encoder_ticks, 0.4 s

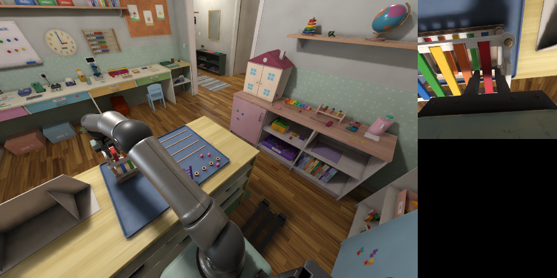R joints -8 51 6 59 -8 62 17, 730 127 160, 14 -1 -99, 5 100 0, 30. Torso joints 564. Base. Camera -6 94 733, 55 -50 -67, -67 -74 0
1957,2634,2119,2722,1959,2752,2246,30,564,0,0,2048

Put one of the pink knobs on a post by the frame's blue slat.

1971,2593,2121,2754,1962,2760,2235,30,564,0,0,2048
